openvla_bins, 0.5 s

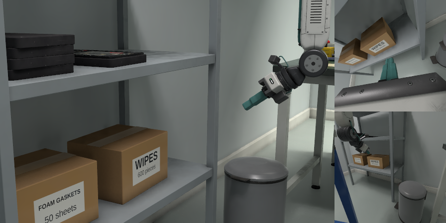R 239 -18 1349, -76 53 37, 53 16 83, 0. Camera 945, 0 -98 -21

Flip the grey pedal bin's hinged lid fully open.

145 177 210 108 195 115 0
